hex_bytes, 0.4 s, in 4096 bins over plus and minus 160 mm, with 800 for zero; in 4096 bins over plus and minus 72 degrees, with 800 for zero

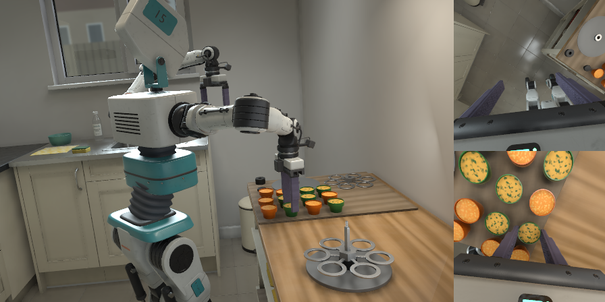R 172 468 1207, 0 100 0, 25 0 -97, 53. L -65 207 1720, 0 100 0, 68 0 -73, 128. Base. Camera 1373, -2 22 98, 100 8 0

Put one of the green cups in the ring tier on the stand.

7F79975FE8008008009C2800800800800800800000800800800
